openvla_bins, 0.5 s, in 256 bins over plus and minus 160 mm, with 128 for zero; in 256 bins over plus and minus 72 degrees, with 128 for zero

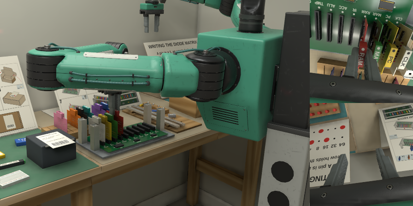R -16 -347 1830, -3 96 29, -74 18 -65, 50. L -143 28 1378, -3 96 29, -74 17 -65, 11. Base. Camera 549, 3 -96 -29

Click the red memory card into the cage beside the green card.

129 128 128 128 128 128 117 128 144 132 128 128 128 0 128 128 128
